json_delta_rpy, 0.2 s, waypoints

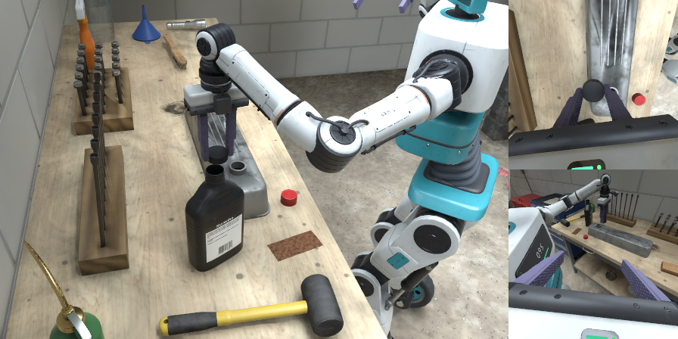R 295 -85 1224, 8 88 -48, 97 -17 -17, 128. L 435 510 1019, -1 0 -100, -58 -82 0, 48. Camera -52 1212 1623, 39 -69 -61, -86 -51 4

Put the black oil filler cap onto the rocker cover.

{"left": {"position": {"x": -6.8, "y": -2.7, "z": -0.5}, "rotation": {"roll": 0.0, "pitch": -0.1, "yaw": -0.1}, "grip": 0.30}}
